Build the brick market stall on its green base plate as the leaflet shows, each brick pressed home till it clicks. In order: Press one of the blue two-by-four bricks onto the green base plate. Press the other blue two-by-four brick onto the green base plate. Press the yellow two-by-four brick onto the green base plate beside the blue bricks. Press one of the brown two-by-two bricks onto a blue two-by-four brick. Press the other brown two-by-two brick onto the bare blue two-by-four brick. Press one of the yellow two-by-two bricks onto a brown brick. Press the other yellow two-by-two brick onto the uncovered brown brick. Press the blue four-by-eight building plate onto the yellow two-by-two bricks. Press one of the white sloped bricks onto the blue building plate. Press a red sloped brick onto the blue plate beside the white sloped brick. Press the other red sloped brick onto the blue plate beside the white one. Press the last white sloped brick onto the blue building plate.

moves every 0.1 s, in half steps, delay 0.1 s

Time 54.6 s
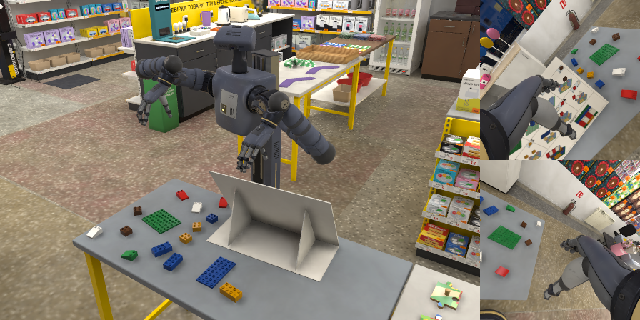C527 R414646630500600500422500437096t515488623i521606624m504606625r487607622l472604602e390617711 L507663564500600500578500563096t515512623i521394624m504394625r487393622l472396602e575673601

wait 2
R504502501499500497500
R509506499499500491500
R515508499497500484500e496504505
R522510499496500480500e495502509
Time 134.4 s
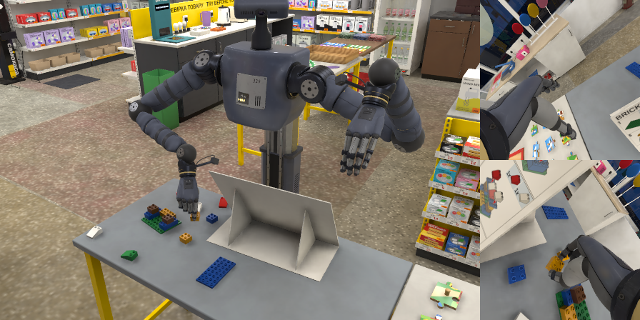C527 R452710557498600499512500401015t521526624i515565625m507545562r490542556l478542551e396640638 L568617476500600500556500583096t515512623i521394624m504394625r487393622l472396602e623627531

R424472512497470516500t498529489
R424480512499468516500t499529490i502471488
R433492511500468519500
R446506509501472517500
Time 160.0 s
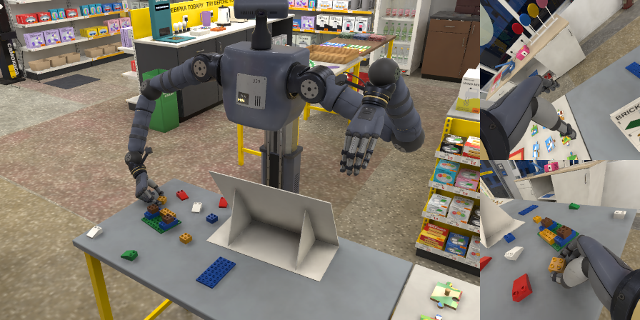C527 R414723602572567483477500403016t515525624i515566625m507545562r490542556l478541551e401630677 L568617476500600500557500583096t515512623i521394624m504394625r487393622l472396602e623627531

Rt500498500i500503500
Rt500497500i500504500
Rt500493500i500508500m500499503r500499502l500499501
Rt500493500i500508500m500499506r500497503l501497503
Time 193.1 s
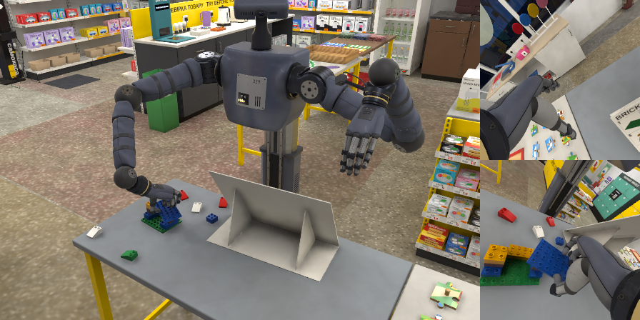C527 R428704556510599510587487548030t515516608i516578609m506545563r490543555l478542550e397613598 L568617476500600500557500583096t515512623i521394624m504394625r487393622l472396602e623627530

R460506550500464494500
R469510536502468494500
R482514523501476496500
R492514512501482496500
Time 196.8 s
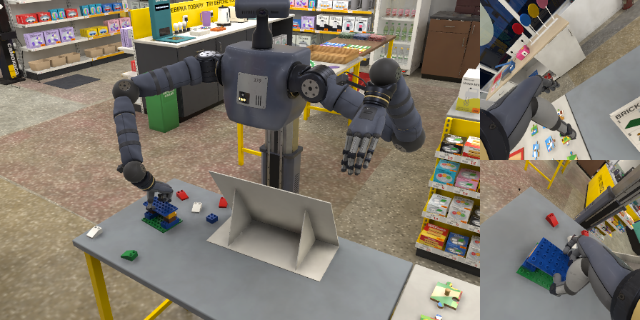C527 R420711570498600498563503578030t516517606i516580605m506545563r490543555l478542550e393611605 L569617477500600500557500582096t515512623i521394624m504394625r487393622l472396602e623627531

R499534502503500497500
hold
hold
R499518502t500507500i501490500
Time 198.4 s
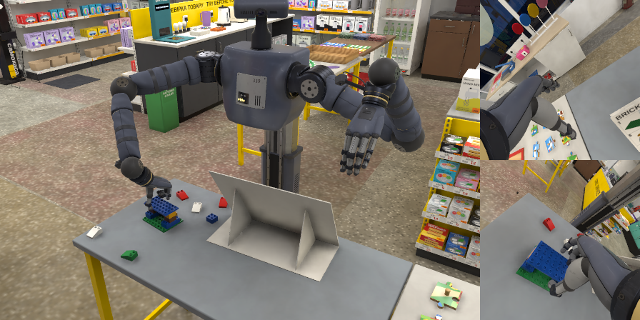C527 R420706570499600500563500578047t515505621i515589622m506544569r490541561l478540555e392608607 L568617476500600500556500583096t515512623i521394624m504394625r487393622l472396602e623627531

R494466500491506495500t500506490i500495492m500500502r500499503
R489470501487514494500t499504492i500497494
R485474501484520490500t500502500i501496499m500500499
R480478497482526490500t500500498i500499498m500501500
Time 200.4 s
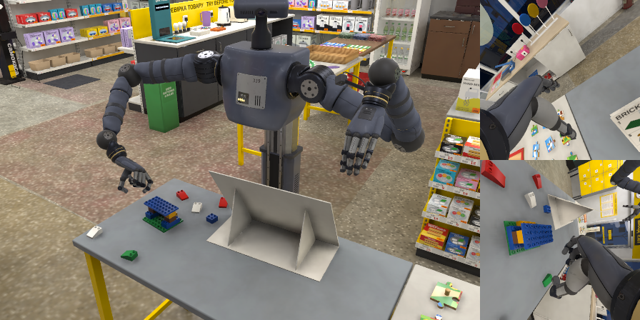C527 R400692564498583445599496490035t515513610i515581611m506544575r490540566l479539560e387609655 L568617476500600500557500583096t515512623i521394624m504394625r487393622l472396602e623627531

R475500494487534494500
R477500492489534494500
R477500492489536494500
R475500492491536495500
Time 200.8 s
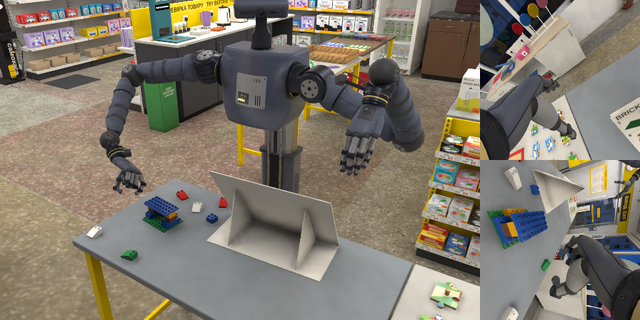C527 R394692562487579440593489466035t515513610i515581611m506544575r490540566l479539560e388610661 L568617476500600500556500583096t515512623i521394624m504394625r487393622l472396602e623627531

R473502493491536495500
R473500491493536496500
R473500491493536496500
R472500488495536496500
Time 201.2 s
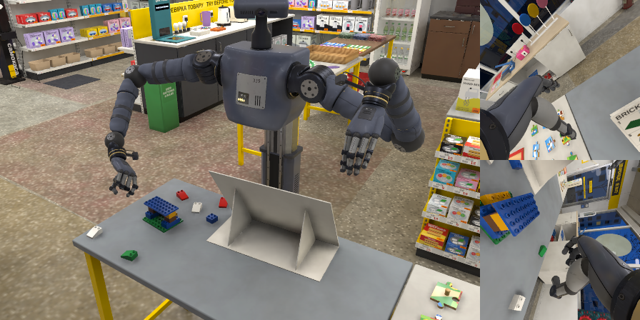C527 R388692561474576440580483443035t515513610i515581611m506544575r490540566l479539560e390612664 L568617476500600500556500583096t515512623i521394624m504394625r487393622l472396602e623627531

R472500488496536494500
R470498488498536493500
R470500488498536493500
R468500487498536493500
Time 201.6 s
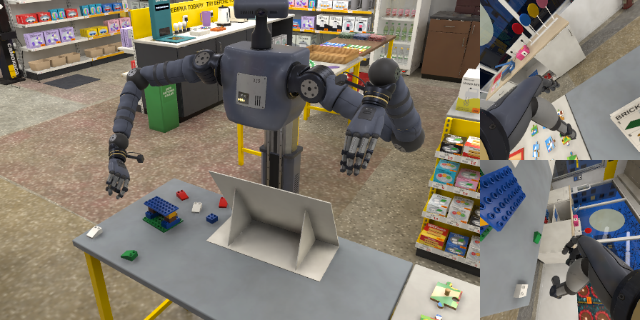C527 R381692558462576447562478424035t515513610i515581611m506544575r490540566l479539560e391616667 L568617476500600500556500583096t515512623i521394624m504394625r487393622l472396602e623627531

R470500488501536492500
R468500487501536492500
R469504485501534490500
R468510489505534487500
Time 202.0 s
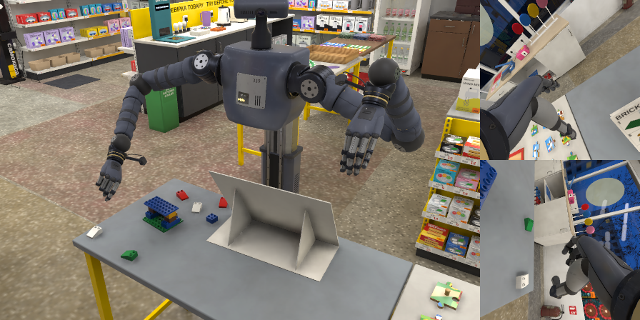C527 R375692556454579458538475411035t515513610i515581611m506544575r490540566l479539560e394623667 L568617476500600500556500583096t515512623i521394624m504394625r487393622l472396602e623627531

R470512488505534485500
R472516488505532485500e505532479
R476520490506532483500e504532476
R478522490506530481500
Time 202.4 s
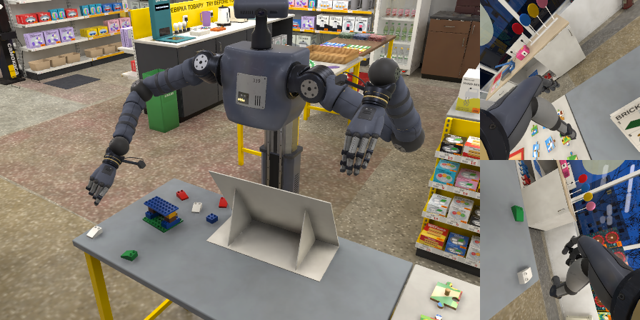C527 R369695554454584471516475404035t515513610i515581611m506544575r490540566l479539560e394629663 L568617476500600500556500583096t515512623i521394624m504394625r487393622l472396602e623627531

R480524491506530481500
R484528492507528479500
R485530493508528477500
R485530493508526475500
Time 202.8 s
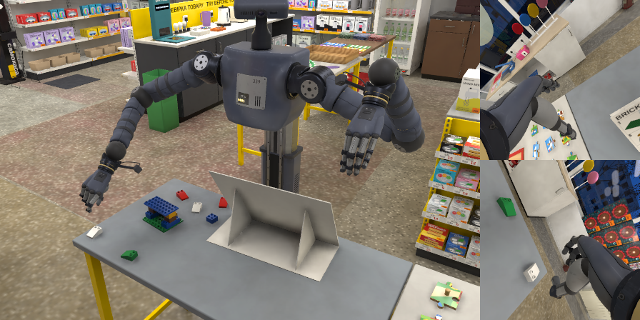C527 R365701553463592486488481403035t515513610i515581611m506544575r490540566l479539560e395633657 L568617476500600500556500583096t515512623i521394624m504394625r487393622l472396602e623627530

R489532496506526475500
R489532496506526475500
R491532497506524475500
R492530497506522475500
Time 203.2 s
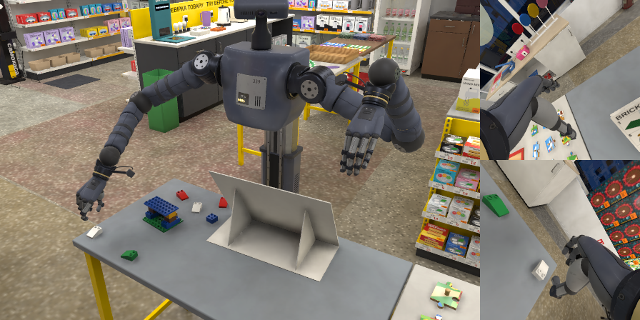C527 R363707552477597496469489406035t515513610i515581611m506544575r490540566l479539560e395636650 L568617476500600500556500583096t515512623i521394624m504394625r487393622l472396602e623627530

R494532498506520477500
R494530498505516480500
R496528499505514485500
R498522499504512489500
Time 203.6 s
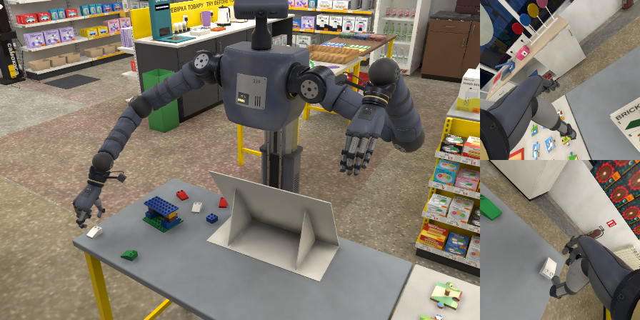C527 R362715552497600503453501412035t515513610i515581611m506544575r490540566l479539560e395639644 L568617476500600500556500583096t515512623i521394624m504394625r487393622l472396602e623627530

R498516499503508492500
R498508499
hold
R500500500
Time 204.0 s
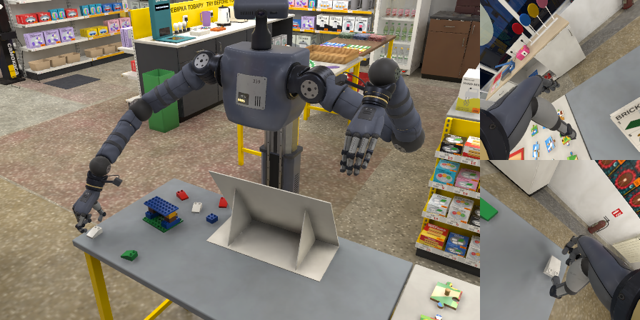C527 R362719552504600506448507415035t515513610i515581611m506544575r490540566l479539560e396640641 L568617476500600500556500583096t515512623i521394624m504394625r487393622l472396602e623627530

hold
R500502500
R500514500
R500526500500502500500
R500532500
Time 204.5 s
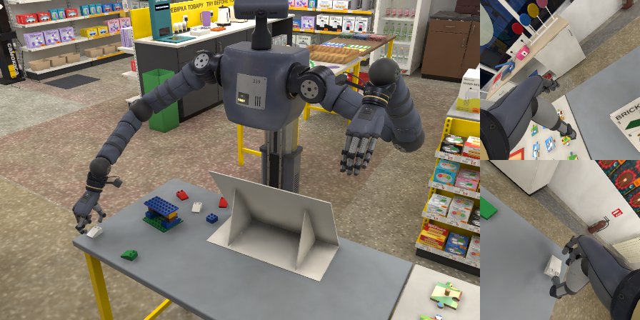C527 R361721552503600506447507415035t515513610i515581611m506544575r490540566l479539560e396641640 L568617476500600500556500583096t515512623i521394624m504394625r487393622l472396602e623627530

R499530502
R499524502
R500516500t501504497i501496496
R500510500t501505496i501495496
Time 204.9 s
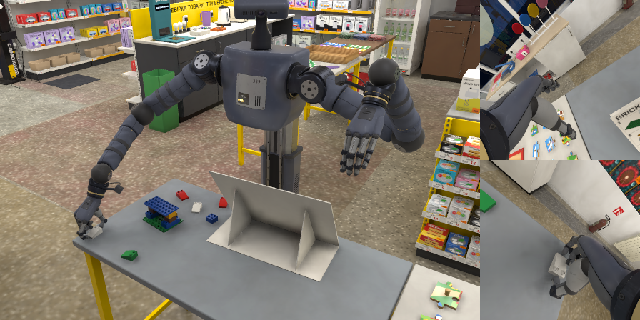C527 R361727552504600506447507416035t515513610i515580611m506544575r490540566l479539560e398644638 L568617476500600500556500583096t515512623i521394624m504394625r487393622l472396602e623627530

R500506500t501505497
Rt501505499i501495500
R500502500t500504500i501495499m500500498r500500499l500500499
Rt500509498i501491497m500500497r500500497l500500497
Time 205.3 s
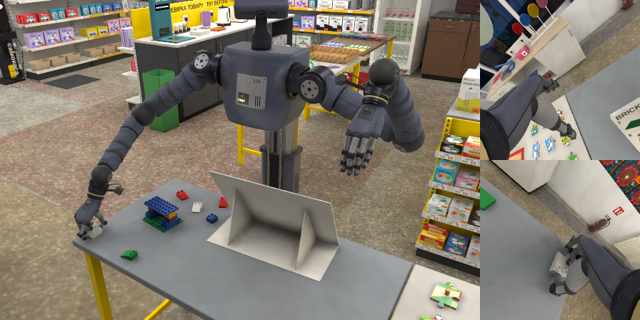C527 R361727552503600505447506416028t516518607i516576608m506544575r490540566l479539560e399644637 L568617476500600500556500583096t515512623i521394624m504394625r487393622l472396602e623627530

Rt501513497i502487495m500500497
Rm500500497r500500497l501501497
Rt501513497i502486495m500500497r500500497
R500494500t500513497m500500497r500500497l501501498
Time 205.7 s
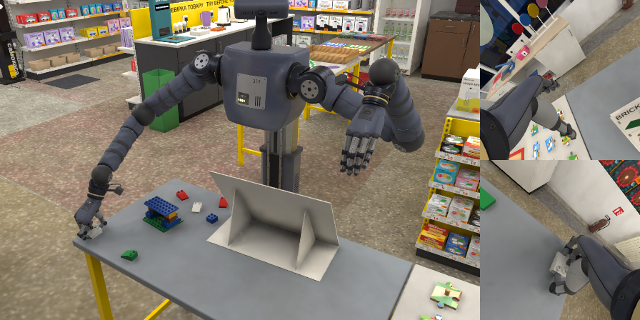C527 R361728552503600505447506416026t517519607i516576608m506544571r490540562l479540556e399644637 L568617476500600500556500583096t515512623i521394624m504394625r487393622l472396602e623627530

R500488500m500500497r500500497l500500498
R500478500
R500474500m500500497r500501497l500500498
R500468500
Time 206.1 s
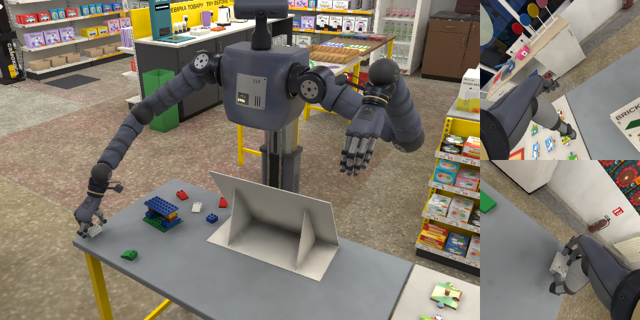C527 R362725552503600506447506416026t517519607i516576608m506544567r490540559l479540554e398643639 L568617476500600500556500583096t515512623i521394624m504394625r487393622l472396602e623627530

R500464500m500500497l500501498e488480511
R500466500e488478511
R500472500m500501498r500501499
R500484500
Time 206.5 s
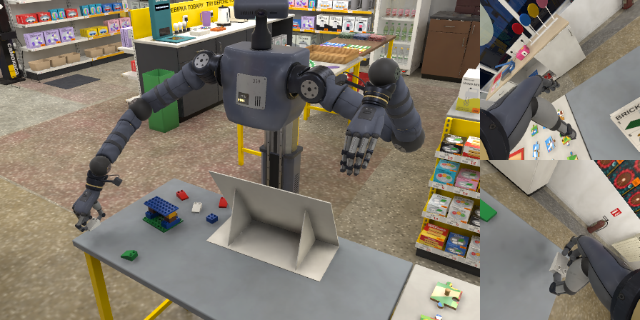C527 R362718552503600505447506416026t517519607i516576608m506544564r490541557l478541552e396640641 L568617476500600500556500583096t515512623i521394624m504394625r487393622l472396602e623627530

hold
Rr499501499l500501499
R500500500
R500498500500498500500
R504494501498494499500
R508490503498488499500
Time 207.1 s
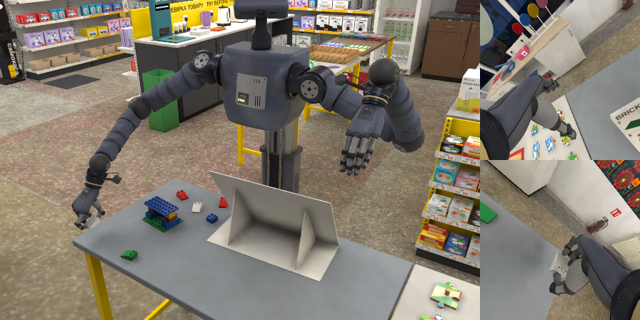C527 R361716552503600506447506415027t517519607i516576608m506545563r489542556l478542551e395639641 L568617476500600500556500583096t515512623i521394624m504394625r487393622l472396602e623627531

R513490505496478499500
R519488506496470499500
R523488508496464499500
R527488507496462499500
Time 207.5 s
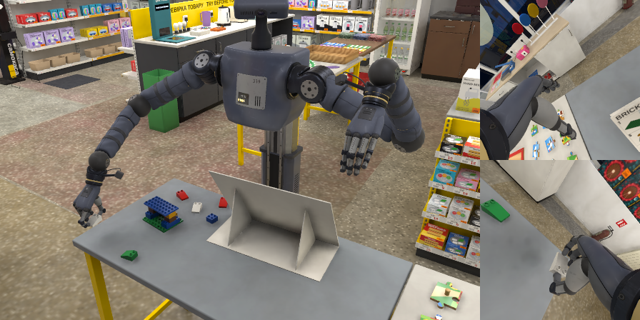C527 R363714552503600504458505410027t517519607i516576608m506545563r489542556l478542551e394637644 L568617476500600500556500583096t515512623i521394624m504394625r487393622l472396602e623627531

R528488510494462500500
R528490510496462501500
R528490510496462499500
R529490508496462499500
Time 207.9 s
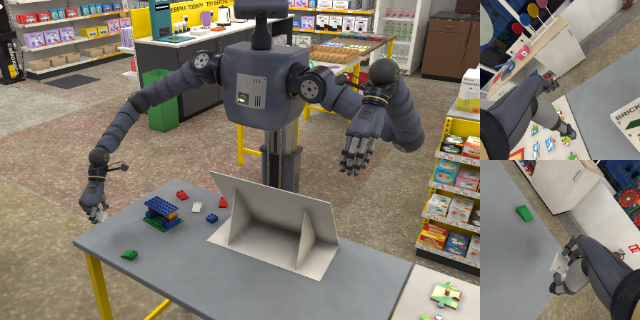C527 R370712554502600501487502401027t517519607i516576608m506545563r489542556l478542551e394635648 L568617476500600500557500583096t515512623i521394624m504394625r487393622l472396602e623627531

R529492508496462501500
R529492508496462501500
R528494510496462501500
R528494510496462501500
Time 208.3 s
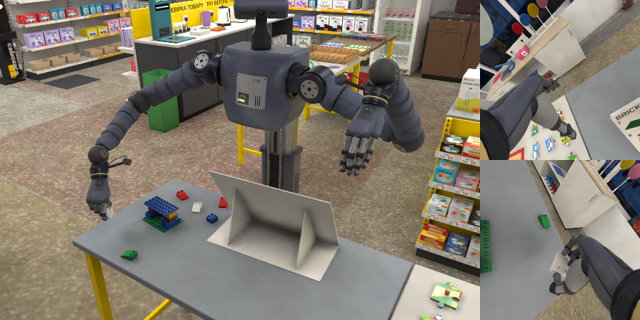C527 R376710556502600499515499401027t517519607i516576608m506545563r489542556l478542551e394635650 L568617476500600500556500583096t515512623i521394624m504394625r487393622l472396602e623627531

R529492508496462501500
R531494508496462501500
R528494510497462501500
R528494510497462501500
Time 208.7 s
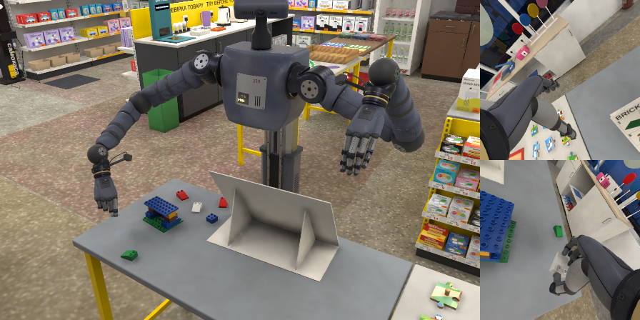C527 R382708558502600496542496409027t517519607i516576608m506545563r489542556l478542551e394636650 L568617476500600500556500583096t515512623i521394624m504394625r487393622l472396602e623627531

R529492508496462501500
R531494508496464501500e498496493
R528494510497464503500
R528494510497462503500
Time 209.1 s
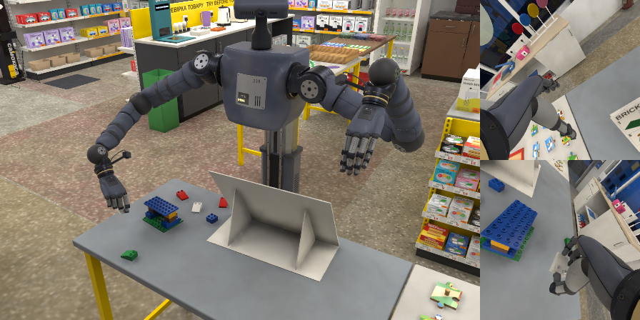C527 R389707559502600494565494424027t517519607i516576608m506545563r489542556l478542551e394636649 L568617476500600500556500583096t515512623i521394624m504394625r487393622l472396602e623627531

R529494508497462503500
R529494508497462503500
R529494508497462503500
R531494508497462503500
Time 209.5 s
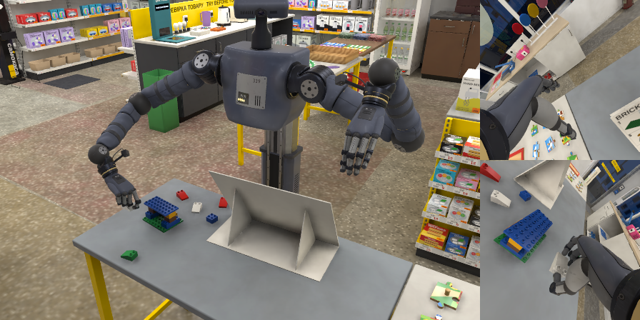C527 R394706561501600492581494442027t517519607i516576608m506545563r489542556l478542551e394636647 L568617476500600500556500583096t515512623i521394624m504394625r487393622l472396602e623627531

R530494510497464503500
R528494510497464503500
R529494508497462503500
R529496508496462505500
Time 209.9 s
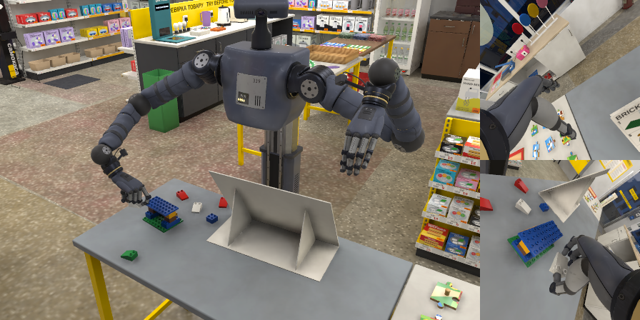C527 R400705563501599490594495467027t517519607i516576608m506545563r489542556l478542551e394636645 L568617476500600500556500583096t515512623i521394624m504394625r487393622l472396602e623627531

R530496510496462505500
R530496510497464503500
R531496508498464506500t499512497r500501500
R531496508498464506500e496494486
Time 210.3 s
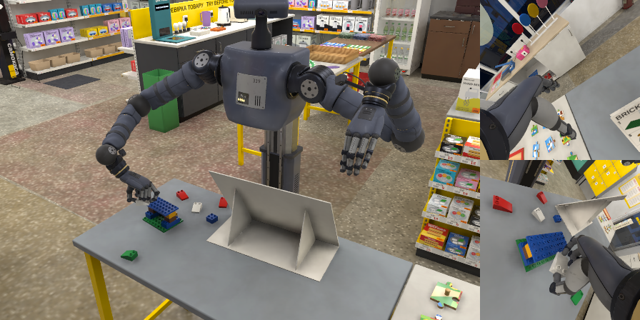C527 R407704565501599487600498498027t517519607i516576608m506545563r489542556l478542551e394637643 L568617476500600500556500583096t515512623i521394624m504394625r487393622l472396602e623627531

R529496508496462505500
R528498510496462505500
R531498508496464505500
R530500510498464506500
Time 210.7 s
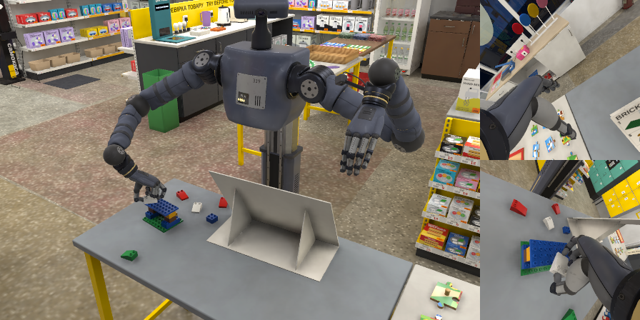C527 R414703567501599484597503525027t516519607i516576608m506545563r490543556l478542551e394636640 L568617476500600500556500583096t515512623i521394624m504394625r487393622l472396602e623627531

R530500510497462508500
R529502508497462508500
R527504507497464508500
R525508506497464508500
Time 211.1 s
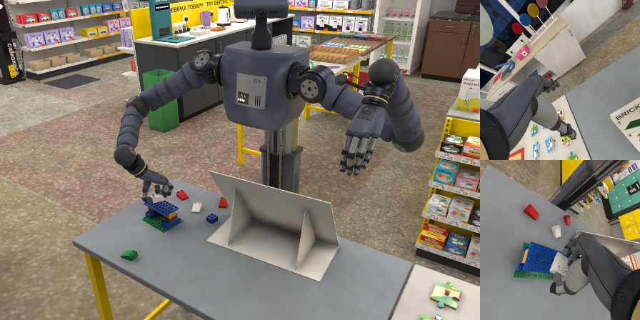C527 R420703569501598482586509550027t516519607i516576608m506545563r490543556l478542551e394637637 L568617476500600500556500583096t515512623i521394624m504394625r487393622l472396602e623627531

R519510506497464508500
R513510505498468506500
R508508503499476504500
R504508501499482504500
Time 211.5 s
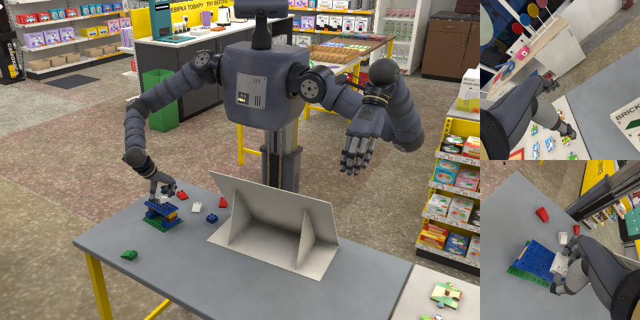C527 R424705570500598480570514570027t516519607i516576608m506545563r490543556l478542551e395638634 L568617476500600500556500583096t515512623i521394624m504394625r487393622l472396602e623627531

R500504500
hold
hold
hold
R501506503500504500500
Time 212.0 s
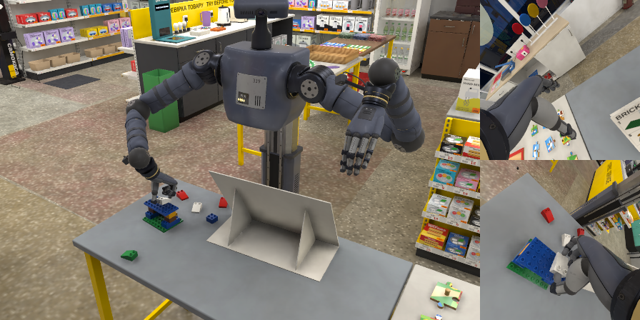C527 R425706570500598480563516576027t516519607i516576608m506545563r490543556l478542551e395638632 L568617476500600500556500583096t515512623i521394624m504394625r487393622l472396602e623627531

R502514505500508500500
R502514505
R502508501
R499502496
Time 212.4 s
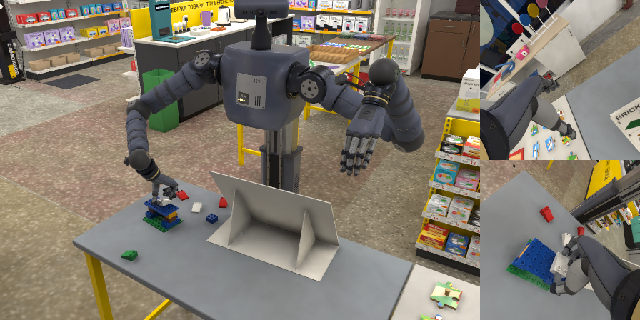C527 R425708571499598480566516573027t516519607i516576608m506545563r490543556l478542551e396639633 L568617476500600500556500583096t515512623i521394624m504394625r487393622l472396602e623627531

R499500491503500499500
R499502489513500500500
R501504492523500501500
R502506494527500503500
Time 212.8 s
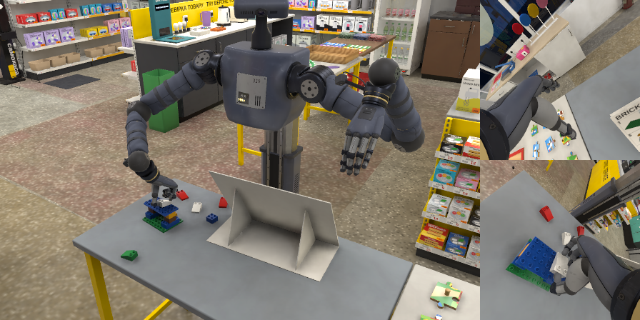C527 R425708570500598481566514573027t516519607i516576608m506545563r490543556l478542551e397640630 L568617476500600500556500583096t515512623i521394624m504394625r487393622l472396602e623627531

R501508496525500502500
R501506498515500501500
hold
hold
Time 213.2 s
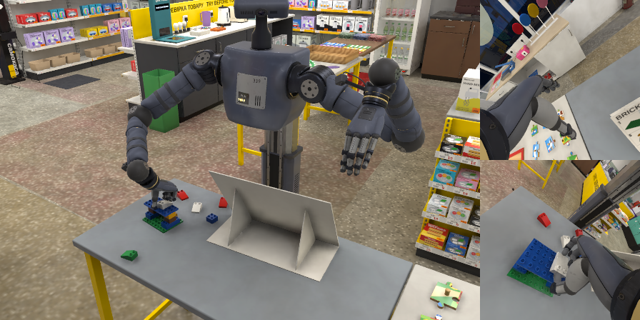C527 R425709569498600500566501575027t516519606i516576608m506545563r490543556l478542551e399641622 L568617476500600500556500583096t515512623i521394624m504394625r487393622l472396602e623627531

R500510500
R500518500
R499526502
R499530502
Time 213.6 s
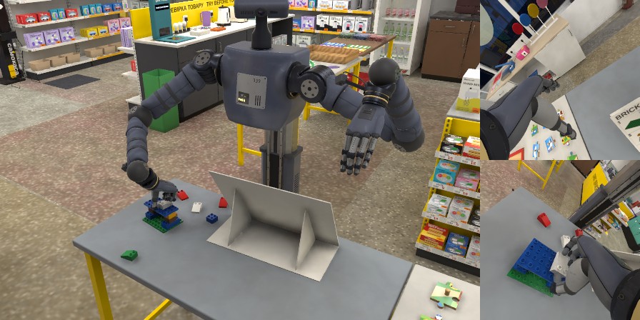C527 R425710569498600500566501575027t516519606i516576607m506545563r490543556l478542551e399642621 L568617477500600500557500583096t515512623i521394624m504394625r487393622l472396602e623627531

R499532502t501513497i502486497
R499536502
hold
R499532502
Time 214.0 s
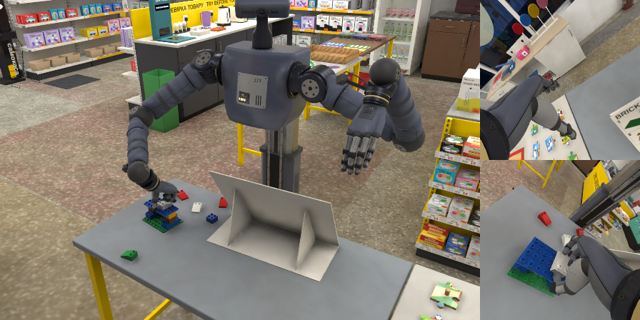C527 R425711569498600499566502575027t517519606i516577606m506545563r490543556l478542551e400642621 L569617477500600500557500583096t515512623i521394624m504394625r487393622l472396602e623627531

R499518504e499500497
R499502504t500509499i501489498
R501498504t500503500i500496500
R501494504t499499500i500501500
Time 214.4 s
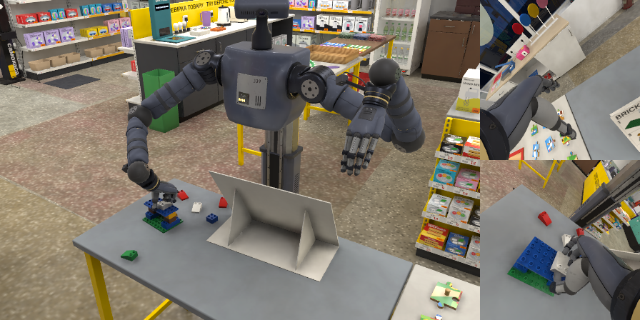C527 R425711569498600499566502575027t517520606i516577607m506545563r490543556l478542551e399641621 L568617476500600500556500583096t515512623i521394624m504394625r487393622l472396602e623627531

R502494505t500498500i500502502
R503494503t500497502i500504505
R501492503t500497502i500502503
R500490500
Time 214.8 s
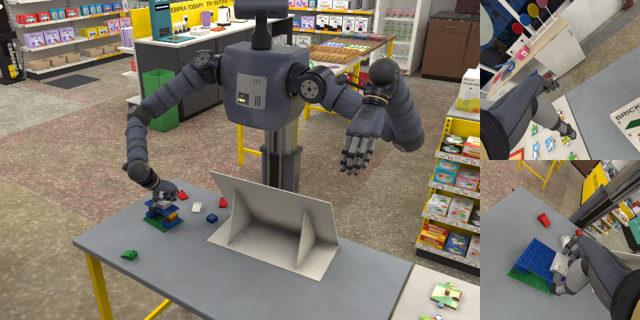C527 R425709570498600500566501575030t516517607i516579610m506545563r490543556l478542551e399641622 L568617476500600500556500583096t515512623i521394624m504394625r487393622l472396602e623627530

R498482499t500498502m500499504r500498503l501498503
R498474499t499498502i499500500m500498507r500497504l500499503
R500472500i499501500m500499507r500498506l501497504
R502474501t499499501m500500506l501499505
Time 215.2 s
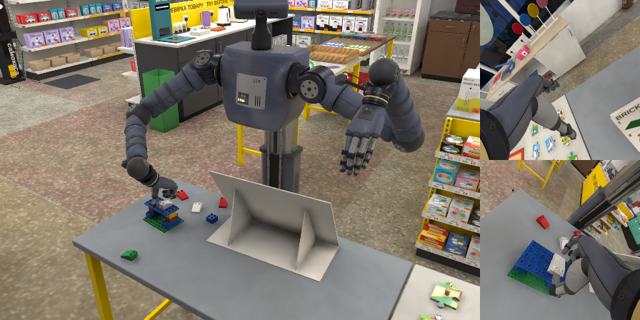C527 R425706570498600499566501575033t516515609i516580611m506544565r490542558l478541552e398639622 L568617476500600500556500583096t515512623i521394624m504394625r487393622l472396602e623627530

R511484512504500495500m500501504l500500503
R518496521507500492500r500500502l500500503
R515508518r500500502
R506514508m500500501r500500502l501499502
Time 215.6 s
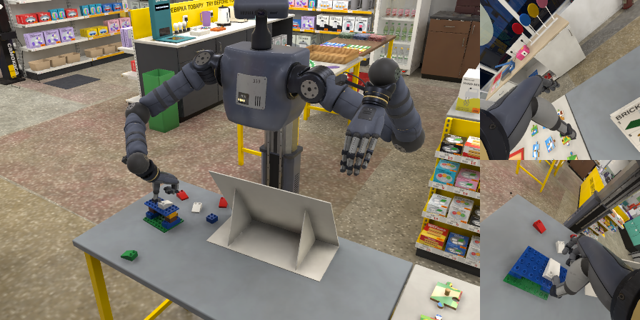C527 R427702572501600502566498575034t515513610i515581611m506544573r490540563l478540557e397639624 L568617476500600500557500583096t515512623i521394624m504394625r487393622l472396602e623627531

R501520503r500500502
R500524500
R500530500t500499501
R501536503
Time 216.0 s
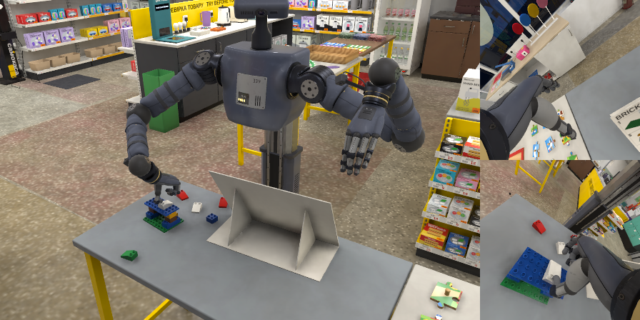C527 R428705572501600502566498575034t516514609i515581611m506544574r490540566l479539559e398640624 L568617476500600500556500583096t515512623i521394624m504394625r487393622l472396602e623627531

R502538505
R502538507
Rt497496504
Rt497495505
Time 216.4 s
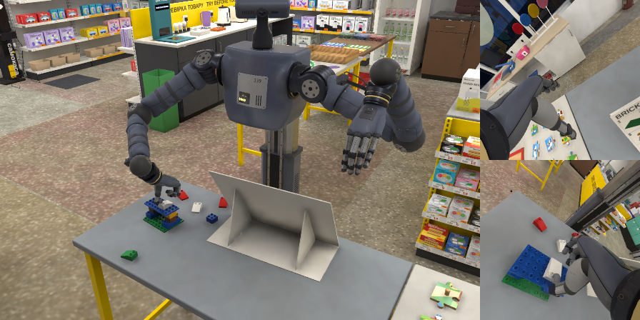C527 R428705572499600500566501575032t517516607i515581611m506544574r490540566l479539559e398640624 L569617477500600500556500583096t515512623i521394624m504394625r487393622l472396602e623627531

Rt496494505
Rt496493506
R504534508t495493506
R506518508t495492506
